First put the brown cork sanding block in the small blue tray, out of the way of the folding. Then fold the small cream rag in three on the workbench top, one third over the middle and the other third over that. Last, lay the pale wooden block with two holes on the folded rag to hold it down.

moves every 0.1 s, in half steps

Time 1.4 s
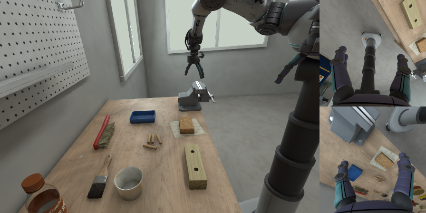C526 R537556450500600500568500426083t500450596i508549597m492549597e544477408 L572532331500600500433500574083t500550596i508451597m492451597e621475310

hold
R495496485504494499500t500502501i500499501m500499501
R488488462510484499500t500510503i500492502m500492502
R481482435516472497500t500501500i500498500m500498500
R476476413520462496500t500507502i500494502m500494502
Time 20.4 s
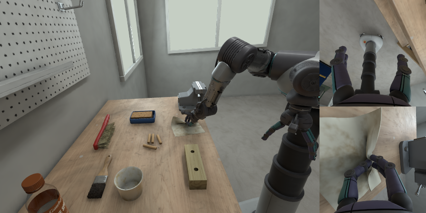C526 R524604419469568566514434574000t500493596i508501598m492502597e554523379 L572572331500600500433500574083t500550596i508451597m492451597e621515310

R505518471507504477500e447496582
R500510479501502483500e447498590
R495500491e474498550
Re495498512
hold
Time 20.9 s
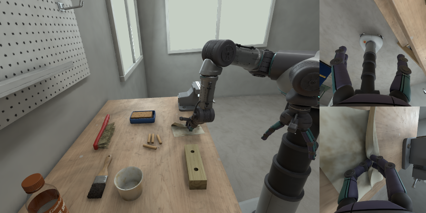C526 R525606415478569569508431572000t500493596i508501598m492502597e546523392 L572572331500600500433500574083t500550596i508451597m492451597e621514310

hold
hold
hold
hold
hold
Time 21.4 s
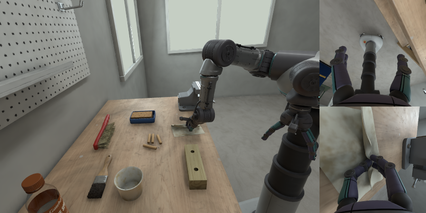C526 R525606415478569569508431572000t500493596i508501598m492502597e546523392 L572572331500600500433500574083t500550596i508451597m492451597e621515310

R500498500500498500500t500505498i500495497m500497498
R502498499493498498500t500501499i500501498m500501499
R500496500473494496500t500497500i500508499m500507500
R501496502453490496500t500495500i500510499m500509500e497454562
R501498502442488495500t500494500i500510500m500509500
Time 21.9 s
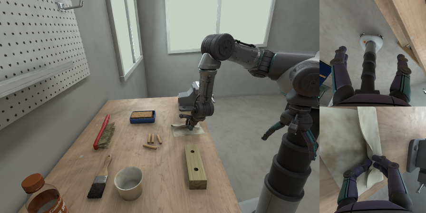C526 R524606414477581554503445584004t500491596i508506596m492506596e546517399 L572572331500600500433500574083t500550596i508451597m492451597e621515310

R503500501441486494500t500496500i500506500m500505500
R501500497441486494500e503474581
R502500493445488492500e505484574
R501500485457492491500e503492543
R502500479470494491500t500501500e503496503
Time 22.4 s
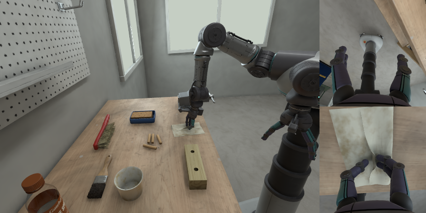C526 R525606412480598506491492599013t500487596i508512596m492511596e546511417 L572572331500600500433500574083t500550596i508451597m492451597e621515310

R501498477484496490500
R503494476494498489500
R503476478499500490500e522488398
R501456483501506489500e539484397
R500448485499526490500e544488408
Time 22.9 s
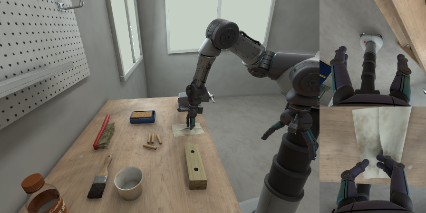C526 R525602406489599499491500600012t500488596i508512596m492511596e551508398 L572572331500600500433500574083t500550596i508451597m492451597e621515310

R500454487497552490500
R499468492496578493500
R498484494494594496500
R497492497493600498500
R497494497493600498500
